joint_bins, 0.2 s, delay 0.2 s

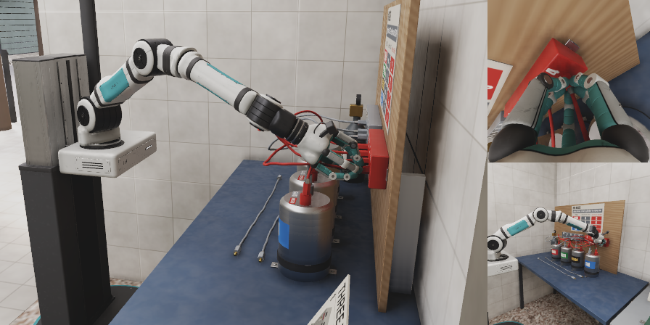R joints 27 50 60 -113 -34 -67, 888 -284 298, 86 13 -50, -51 20 -83, 15, tips 0 -12 145, 14 -3 147, 10 14 147, -10 14 147, -14 -3 146. Torso joints 605. Base. Camera 867 -1380 635, -21 93 -29, 97 23 0

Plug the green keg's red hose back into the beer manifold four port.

128 128 128 128 128 128 71 128 123 128 133 126 128 130 132 128 125 132 128 123 126 128 128 128 128 128
